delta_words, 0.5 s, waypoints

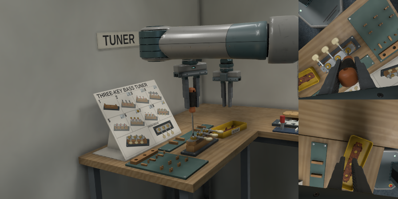R 366 347 1577, 0 100 -1, 81 0 -58, 18. L 156 276 1286, 0 100 0, -91 0 -40, 33. Base. Camera 475, -1 19 98, 100 6 0

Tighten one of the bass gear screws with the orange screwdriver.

R down 1 tipaway 0 L up 5 cw 25 close 10 B500500500
